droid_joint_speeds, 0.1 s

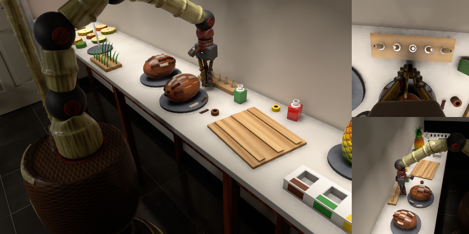R joints -11 9 47 68 0 55 -5, 637 118 889, 0 0 -100, 27 -96 0, 11. Torso joints 126. Base. Camera 40 -921 1510, 31 77 -55, 89 -44 -11

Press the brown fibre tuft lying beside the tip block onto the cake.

[0.19, -0.28, -0.05, 0.18, 0.00, 0.15, -0.78, 0.94, 0.000, 0.000, 0.000, 0.00]
